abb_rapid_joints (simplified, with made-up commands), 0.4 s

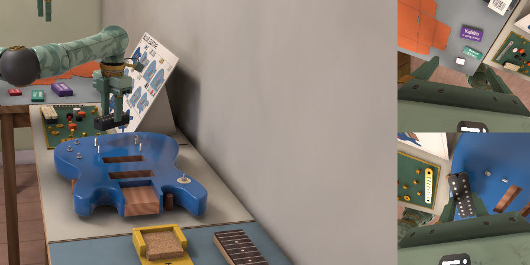R joints 114 69 -95 98 -124 116 -33, 500 -410 128, 0 1 -100, 39 -92 -1, 39. L joints 146 53 -111 94 163 -130 86, 489 320 292, 0 0 -100, 0 -100 0, 110. Torso joints 233. Base. Camera -8 -1820 627, 46 82 -34, 88 -47 7
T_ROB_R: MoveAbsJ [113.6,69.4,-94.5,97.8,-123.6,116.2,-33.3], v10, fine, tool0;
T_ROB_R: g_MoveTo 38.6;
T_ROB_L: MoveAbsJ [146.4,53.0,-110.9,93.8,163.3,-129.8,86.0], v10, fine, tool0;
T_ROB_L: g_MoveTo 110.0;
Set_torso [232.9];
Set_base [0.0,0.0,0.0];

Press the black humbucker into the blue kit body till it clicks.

T_ROB_R: MoveAbsJ [115.5,76.2,-95.1,83.7,-128.2,120.2,-34.7], v300, fine, tool0;
T_ROB_R: g_MoveTo 30.5;
Set_base [0.2,0.0,0.0];
